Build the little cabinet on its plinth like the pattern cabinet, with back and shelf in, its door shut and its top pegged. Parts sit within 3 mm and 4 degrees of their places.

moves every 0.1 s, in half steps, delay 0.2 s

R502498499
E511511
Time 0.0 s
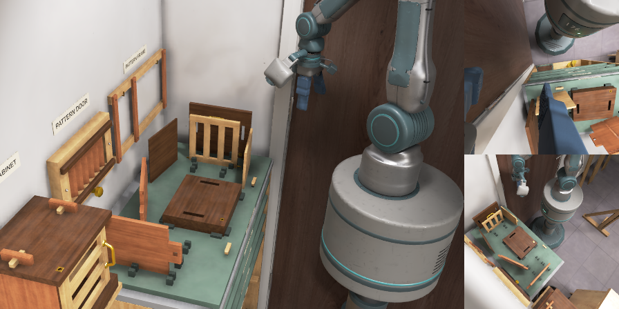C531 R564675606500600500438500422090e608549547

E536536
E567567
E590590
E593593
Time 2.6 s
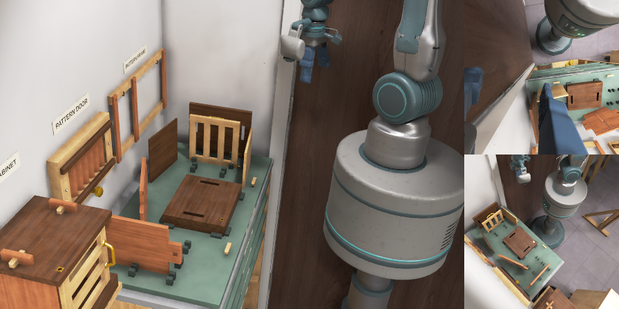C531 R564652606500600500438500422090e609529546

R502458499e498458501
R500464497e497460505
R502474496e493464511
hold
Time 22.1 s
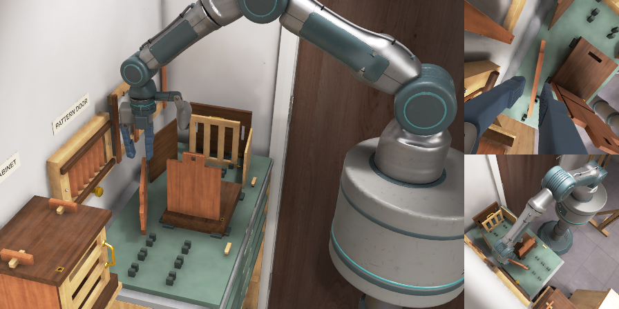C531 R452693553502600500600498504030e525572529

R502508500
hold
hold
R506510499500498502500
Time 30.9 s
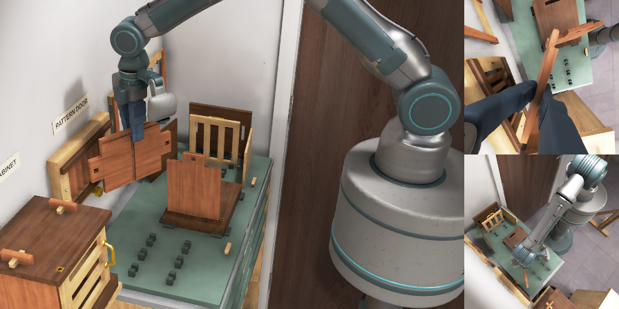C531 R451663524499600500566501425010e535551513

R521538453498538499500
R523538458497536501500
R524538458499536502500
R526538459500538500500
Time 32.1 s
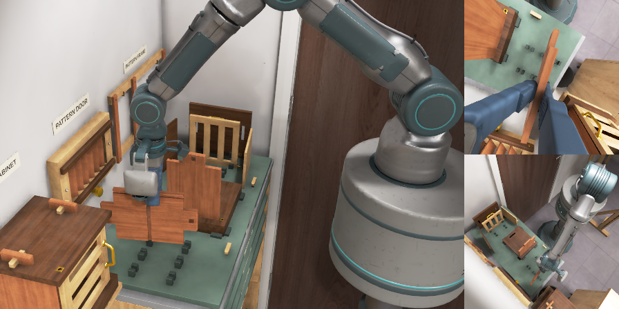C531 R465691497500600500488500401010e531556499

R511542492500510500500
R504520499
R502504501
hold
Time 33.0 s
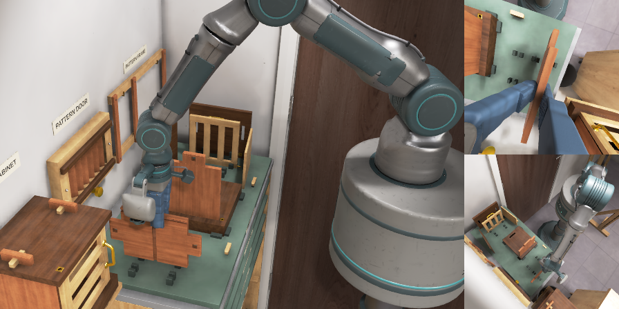C531 R467703493500600500475500403010e526563496

R502518500
R502510501500500502500
R504502501
hold
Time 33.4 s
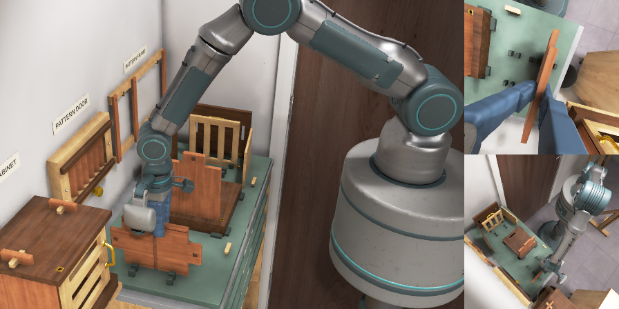C531 R467709492500600500475500403010e524567495

hold
R502496500
R502498500500500500516
R502498501
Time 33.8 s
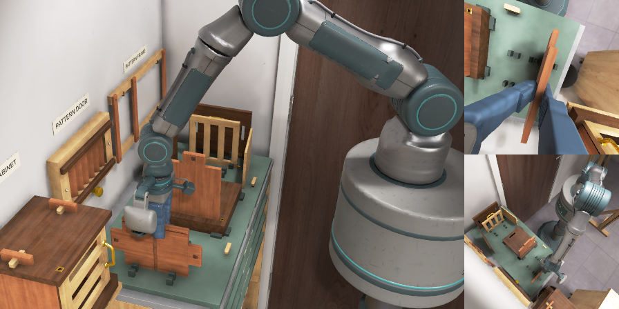C531 R467709492500600501475500403010e524567495

R502496501
R501496496
R499494488
R501476489
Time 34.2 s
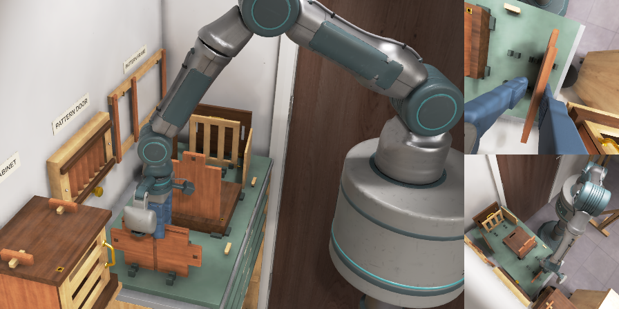C531 R467709492500600501475500403026e524567495

R503452495
R508426498499500502500
R517416496497500505504
R548440486496502516500
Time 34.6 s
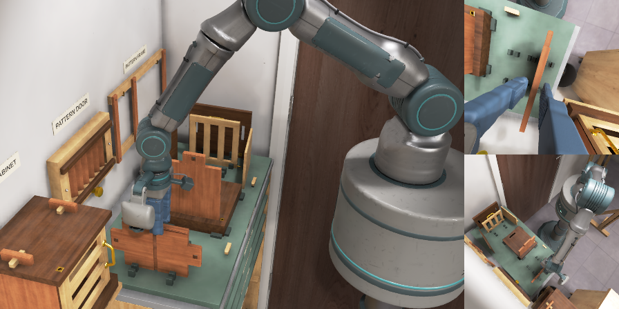C531 R467703490499600501475500403026e526564494

R576478475492504527500
R588508473494504533500
R584520473495504535500
R572530474500506535500
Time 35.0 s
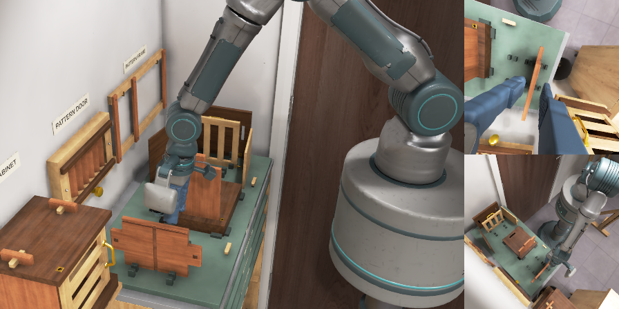C531 R478694486485599497474493404030e536550494

R558532477504506536500
R545534477509504535500
R539534477511504534500
R531530485514504535500
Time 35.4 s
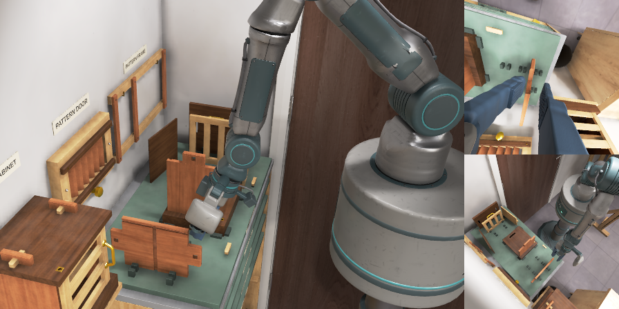C531 R492701481461592499473488404030e539548487

R524522496514504535500
R520514508516504535500
R516510516516504534500
R510504518518502534500
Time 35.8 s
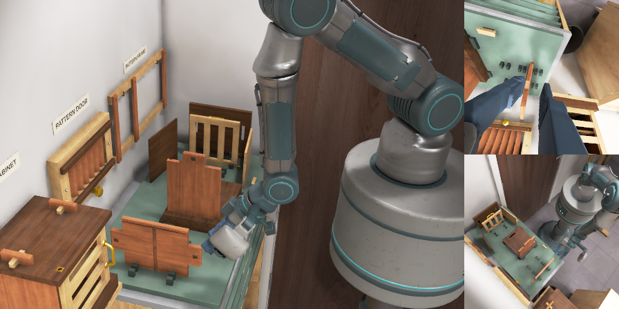C531 R497707479440579509473491404030e534559473

R509498518518500532500
R503496514517498532500
R495498510516498529500
R481506508510498520500
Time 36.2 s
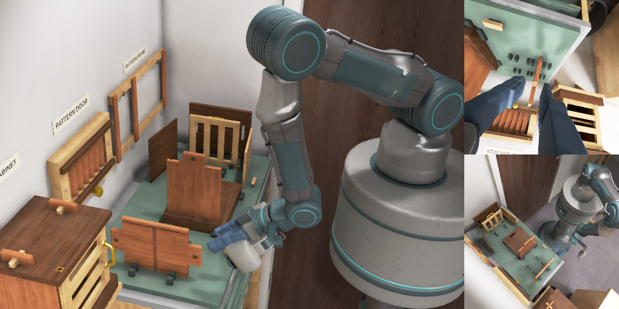C531 R499708482423562519474497404030e530574461

R475510507505498511500
R481508507
R495502503500500502500
hold
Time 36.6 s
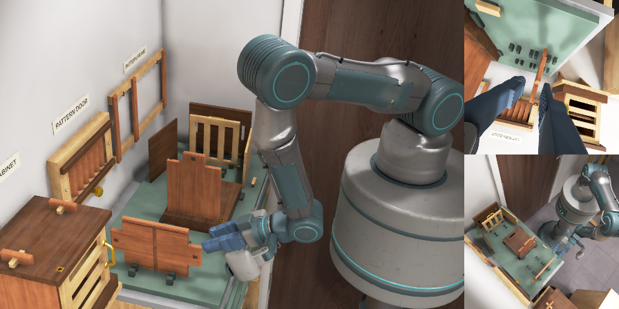C531 R495710484416550521475500403030e526586457

hold
hold
R489506505
R475516506
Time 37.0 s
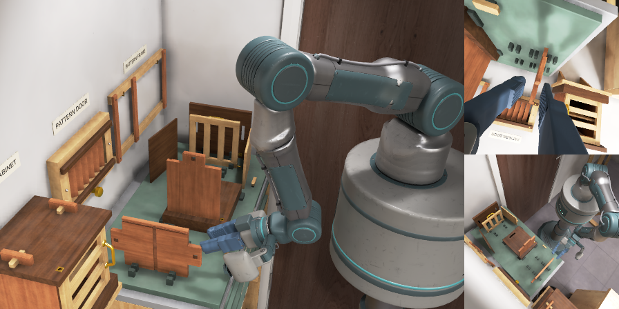C531 R495710484416550521475500403030e526587458

R464524511
R457524511
R455524511
R460524512
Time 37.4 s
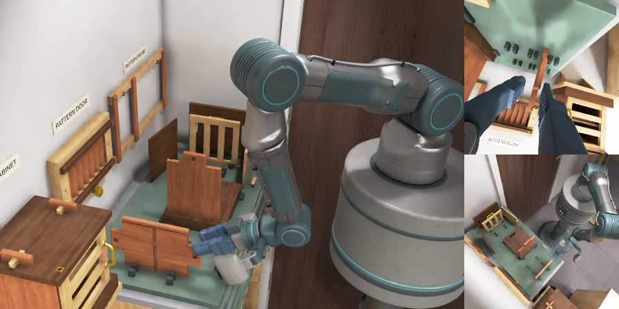C531 R488714486416550522475500403030e523589462

R466520511
R471516509
R485508508
R498500507
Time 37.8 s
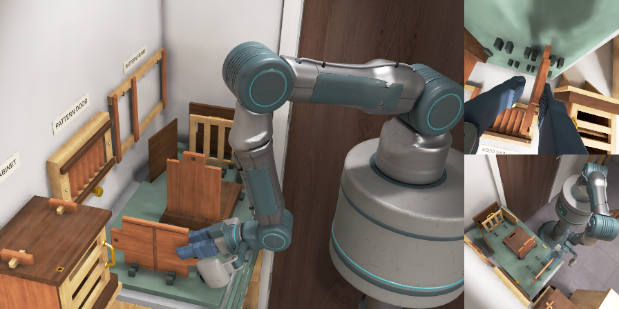C531 R480719488416550522475500403030e519593468

R505496503
hold
hold
R502498501500500502470
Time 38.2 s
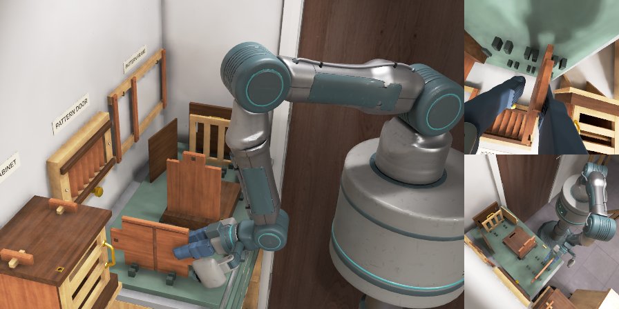C531 R478720489416550521475500403030e518594470

hold
hold
hold
hold
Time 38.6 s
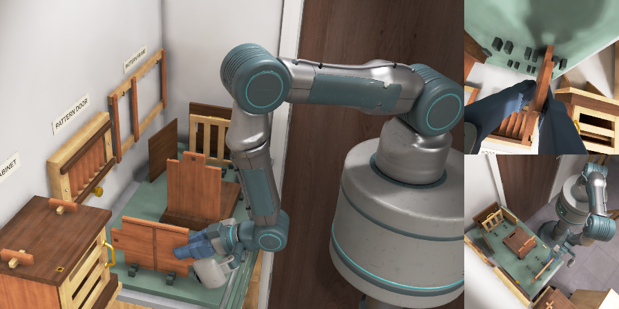C531 R478720489416549522475500403010e518595470

hold
R502476500
R504456501
R504442501
R503438503498500500500
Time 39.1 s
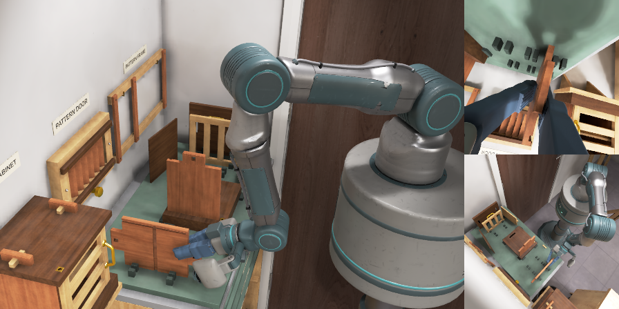C531 R478719489416549522475500403010e519594470

R501422514497502497500
R503406528496504491500
R504400545494506485500
R501402556490508480500
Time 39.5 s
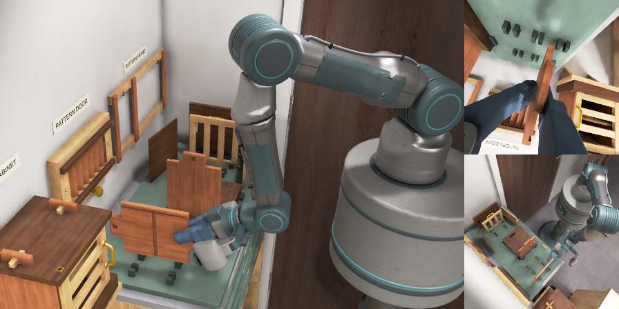C531 R478706490417551521475499403010e522579473

R498406563487508479500
R495408567486506477500
R491412569486504479500
R487414571486504480500
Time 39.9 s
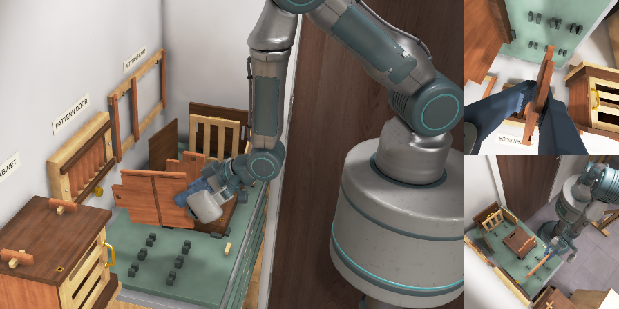C531 R478686501426564521470496405010e536550489

R483418576487502479500
R482424581489502479500
R486434589491502478500
R488442594492502477500
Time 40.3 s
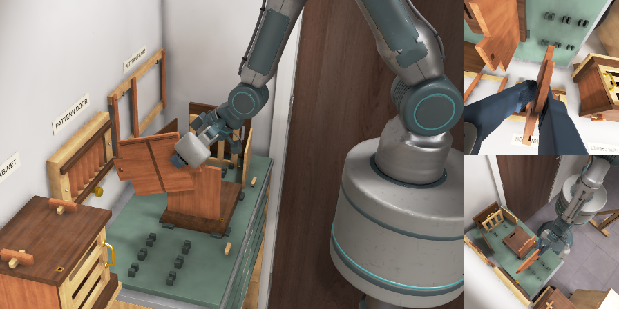C531 R475669517439578514467491406010e555532505

R493452599493500475500
R500462602494500470500
R511478597494498466500
R521492587494498466500
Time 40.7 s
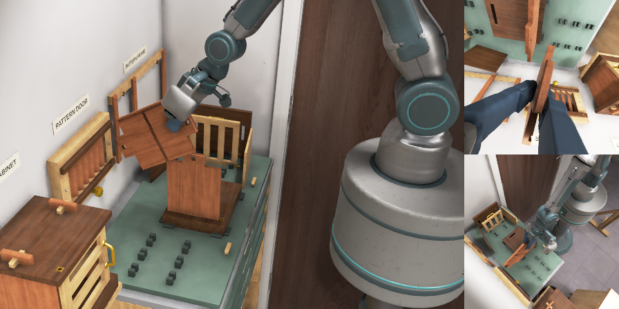C531 R472656536454588509465491407010e563528514

R529504572494496464500
R535510561494496464500
R539516552495494464500
R541520547492492462500
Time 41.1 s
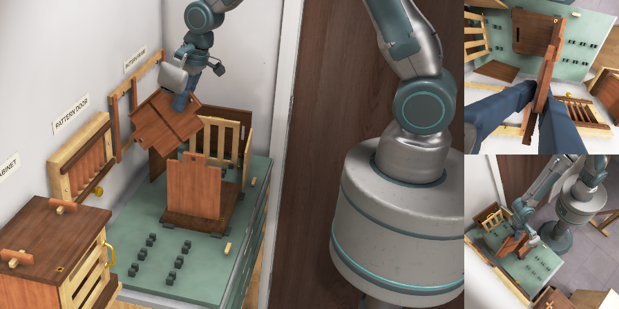C531 R475654555478598502465494406010e559533524

R543522542493492462500
R542522539492494463500
R543522537492494463500
R541522538493494463500
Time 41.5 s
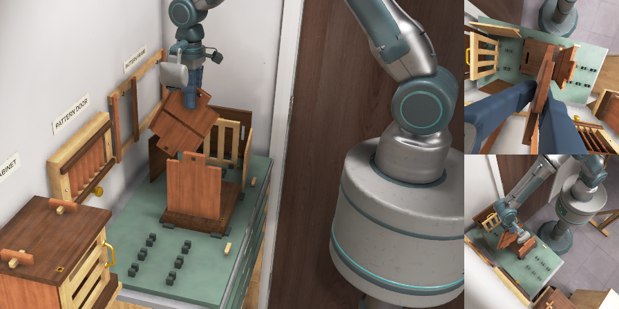C531 R483659565506600496469498405010e551542532

R539530541491494463500
R536544540492494465500
R528568534494496471500
R519582526496498478500
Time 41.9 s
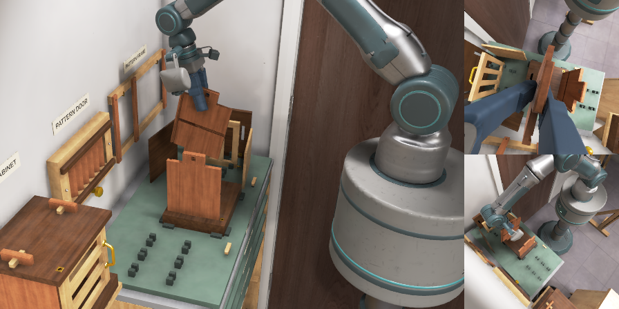C531 R491664573533594490473500404010e542554540

R512574513497498490500
R505552505499498498500
R504524499
hold
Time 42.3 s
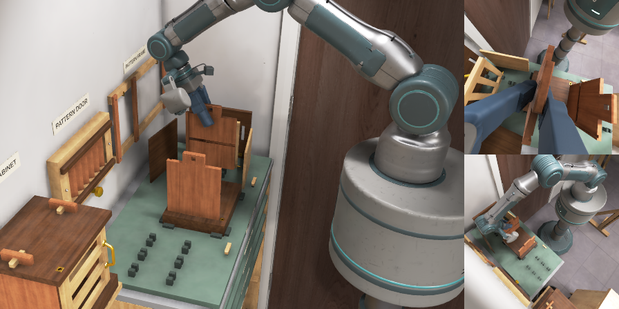C531 R495681579549586487475500403010e533572547

hold
hold
R502498500
R502500500
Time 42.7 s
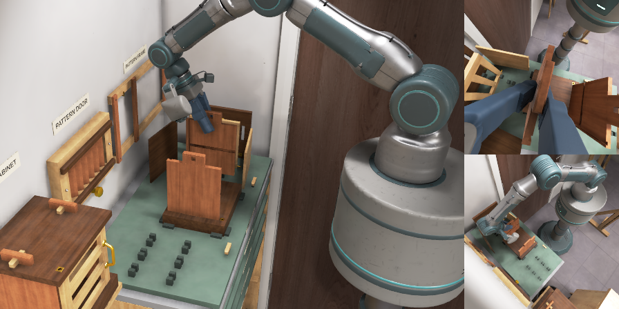C531 R495684579548587488476500403010e532574547

R502504500
R502506500
R504508499
R504508499
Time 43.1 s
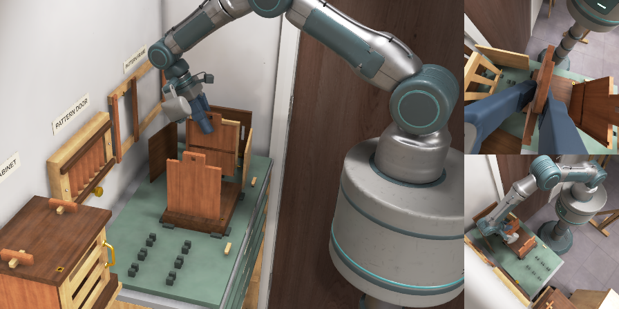C531 R495685579548587488476500403010e532574548

R504508499
R502508500
R502508500
R502508500
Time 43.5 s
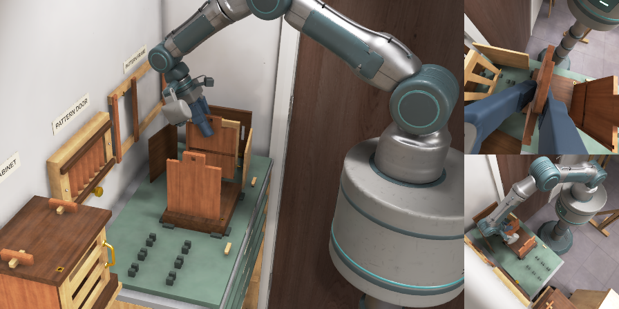C531 R495687579548587488476500403010e531575548

R504506499
R504506499
R504508499
R502508500
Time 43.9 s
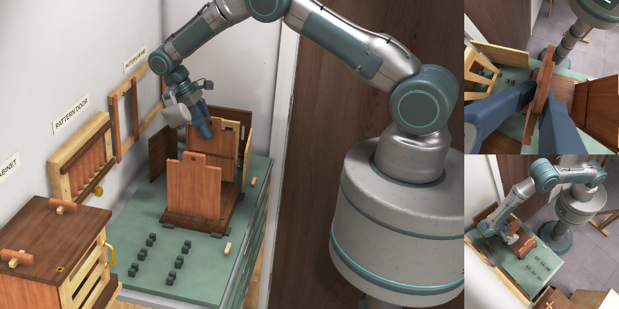C531 R495690579548587488476500403010e531577548

R502508500
R502508500
R502508500500500502500
R502508500
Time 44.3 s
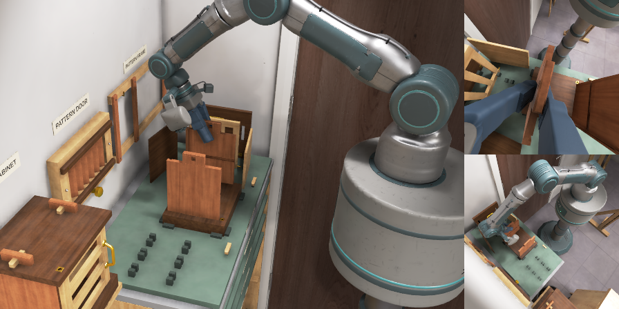C531 R495692579548587488476500403010e530579549

R504508499
R502508500
R502506500
R502502500
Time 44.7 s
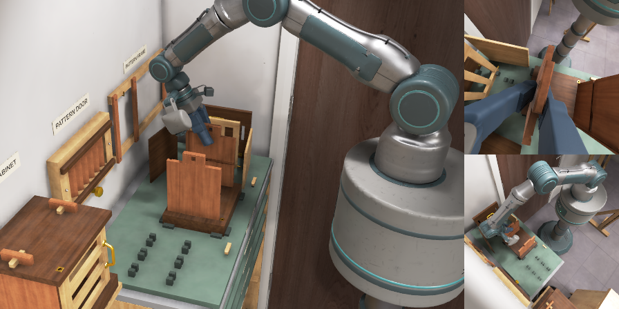C531 R495695579548587488476500403010e530580549

hold
hold
R502496500
hold
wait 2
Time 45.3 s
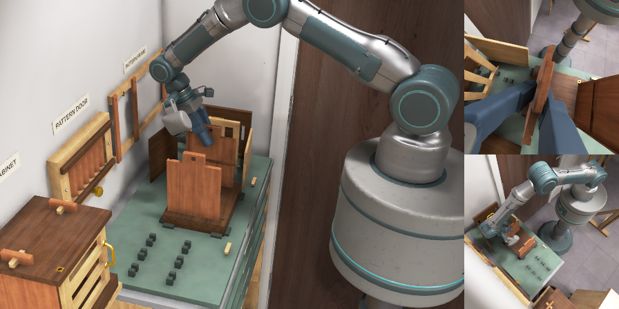C531 R495695579548587488476500403010e530581549

R502498500500500500516
hold
hold
hold
R504498499
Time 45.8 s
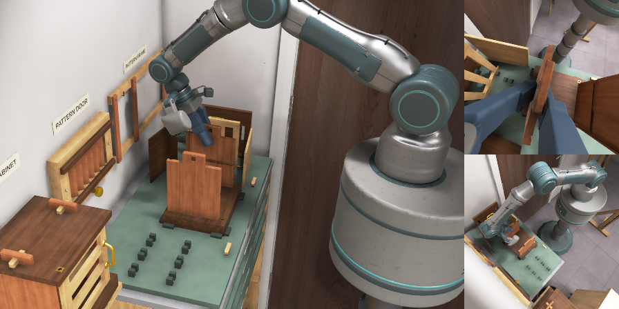C531 R495695579548587488476500403015e530581549

hold
R503498497
R502500493
R496494493
R487474497
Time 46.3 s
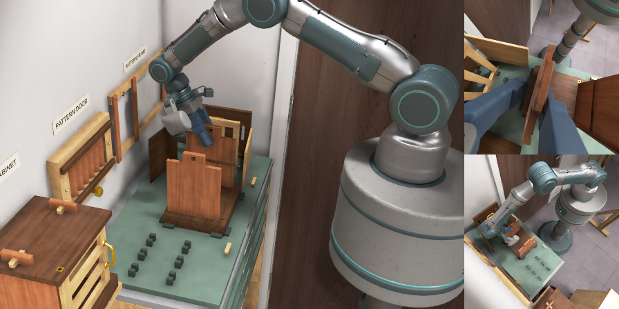C531 R495695579548587488476500403026e530581549

R476452504
R469434508
R464428511499498502500
R459426517497494505500
